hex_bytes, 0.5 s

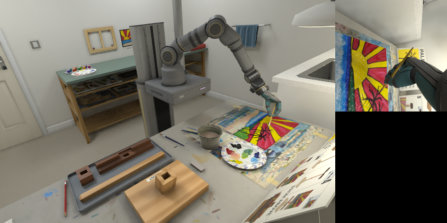R 476 488 834, -17 88 -43, 93 0 -36, 0, tips 13 35 105, 17 45 105, 3 46 106. Base. Camera 551, -4 45 89, 100 10 0

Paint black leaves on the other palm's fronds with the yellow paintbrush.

7B087584E80D7FC819FFF800800800800800800800800800800800800
